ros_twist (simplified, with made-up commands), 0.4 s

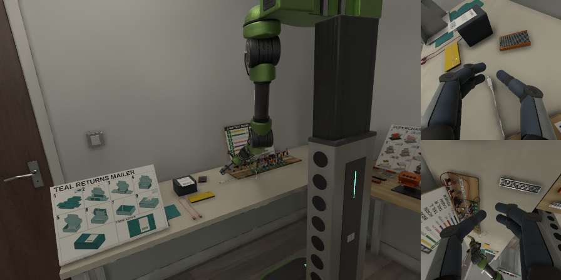R 364 -516 236, 24 32 -92, -94 -17 -31, 16, tips 0 -17 145, 12 16 147, -12 16 147. L 529 202 68, 17 83 -53, 82 -42 -40, 18, tips 0 18 145, 12 -17 147, -12 -17 147. Base. Camera -649 822 604, 88 -41 -23, -44 -89 -9

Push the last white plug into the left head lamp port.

right_twist: {linear: {x: -0.001, y: 0.000, z: 0.001}, angular: {x: 0.00, y: 0.00, z: 0.00}}
right_gripper: {position: 0.016}
right_thumb: {thumb_x: 0.000, thumb_y: 0.000, thumb_z: 0.000}
right_index: {index_x: 0.000, index_y: 0.000, index_z: 0.000}
right_middle: {middle_x: 0.000, middle_y: 0.000, middle_z: 0.000}
left_twist: {linear: {x: -0.023, y: -0.007, z: -0.047}, angular: {x: 0.15, y: -0.02, z: -0.07}}
left_gripper: {position: 0.019}
left_thumb: {thumb_x: 0.000, thumb_y: 0.000, thumb_z: 0.000}
left_index: {index_x: 0.000, index_y: 0.000, index_z: 0.000}
left_middle: {middle_x: 0.000, middle_y: 0.000, middle_z: 0.000}
cmd_vel: {linear: {x: 0.000, y: 0.000}, angular: {z: 0.000}}
